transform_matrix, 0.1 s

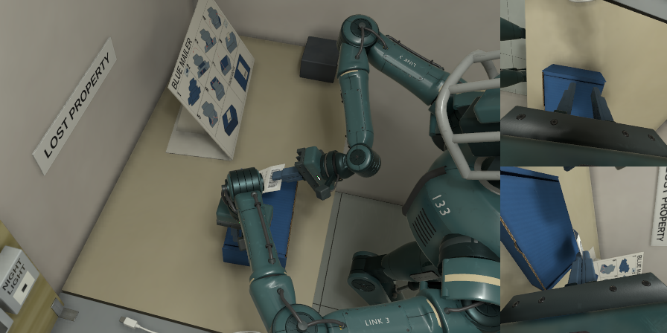R 444 -58 168, 86 5 -51, 51 4 86, 0. L 482 101 137, 0 -1 -100, 100 3 0, 30. Base. Camera 332 637 1150, 15 -58 -80, -97 -25 0
right matrix: -0.065 0.513 0.856 0.444 0.998 0.040 0.052 -0.058 -0.008 0.858 -0.514 0.168; gripper: 0.000
left matrix: -0.028 1.000 0.003 0.482 1.000 0.028 -0.008 0.101 -0.008 0.003 -1.000 0.137; gripper: 0.030
base: 0.000 0.000 0.000

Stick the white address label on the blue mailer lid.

right matrix: -0.070 0.502 0.862 0.440 0.998 0.043 0.056 -0.038 -0.009 0.864 -0.503 0.166
left matrix: -0.028 1.000 0.003 0.482 1.000 0.028 -0.009 0.101 -0.009 0.003 -1.000 0.137
